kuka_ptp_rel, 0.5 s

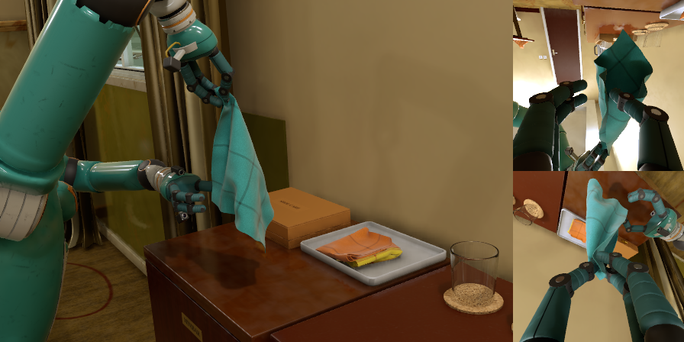R joints -6 147 67 108 119 -72 -57, 448 -117 383, 48 11 -87, -51 84 -17, 0, tips 0 -4 146, 12 5 147, -12 3 147. L joints 60 52 -48 119 117 -17 -146, 429 -67 178, 11 -99 -3, 99 11 3, 32, tips 0 25 145, 12 -24 146, -12 -24 146. Torso joints 421. Base. Camera -33 -1063 520, 48 84 -26, 86 -51 -7

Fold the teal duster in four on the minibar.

L: GRIP(18.3)
L: SET_thumb({thumb_x 0.0, thumb_y -6.9, thumb_z -0.1})
L: SET_index({index_x 0.0, index_y 7.4, index_z -0.1})
L: SET_middle({middle_x 0.0, middle_y 7.8, middle_z -0.1})
